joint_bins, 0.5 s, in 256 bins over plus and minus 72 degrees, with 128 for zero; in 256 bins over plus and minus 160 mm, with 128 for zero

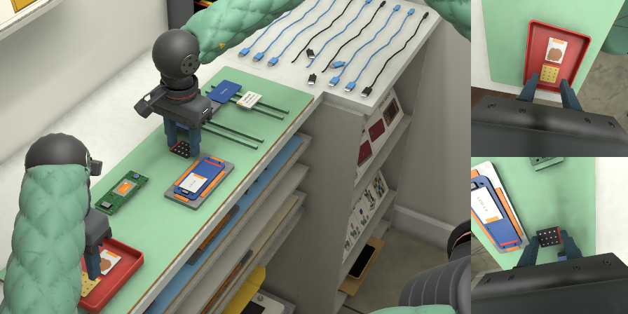R joints 108 16 -106 99 -74 77 -20, 716 122 24, 0 0 -100, 99 16 0, 44. L joints 126 79 -119 123 99 -92 -36, 595 464 60, 0 0 -100, -98 -21 0, 43. Torso joints 457. Camera -62 828 901, 51 -56 -66, -74 -67 0

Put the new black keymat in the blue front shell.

128 128 128 128 128 128 128 111 128 128 128 128 128 128 128 100 128
